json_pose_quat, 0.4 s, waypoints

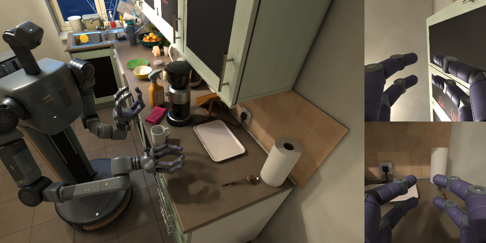R 783 18 144, 83 56 2, 56 -83 4, 27, tips 22 -23 176, 22 23 176, -22 23 176, -22 -23 176. L 522 91 373, 37 18 91, 60 70 -38, 27, tips 22 23 176, 22 -23 176, -22 -23 176, -22 23 176. Camera 1009 -495 879, -29 68 -68, 92 40 1
{"right": {"position": [0.783, 0.018, 0.144], "rotation": [0.194, -0.666, -0.217, -0.687], "gripper": 0.027, "thumb": [0.022, -0.023, 0.176], "index": [0.022, 0.023, 0.176], "middle": [-0.022, 0.023, 0.176], "ring": [-0.022, -0.023, 0.176]}, "left": {"position": [0.522, 0.091, 0.373], "rotation": [0.912, -0.156, 0.142, -0.351], "gripper": 0.027, "thumb": [0.022, 0.023, 0.176], "index": [0.022, -0.023, 0.176], "middle": [-0.022, -0.023, 0.176], "ring": [-0.022, 0.023, 0.176]}}

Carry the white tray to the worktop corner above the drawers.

{"right": {"position": [0.812, 0.045, 0.137], "rotation": [0.202, -0.684, -0.205, -0.670], "thumb": [0.022, -0.023, 0.175]}, "left": {"position": [0.564, 0.130, 0.349], "rotation": [0.790, -0.327, 0.102, -0.508]}}
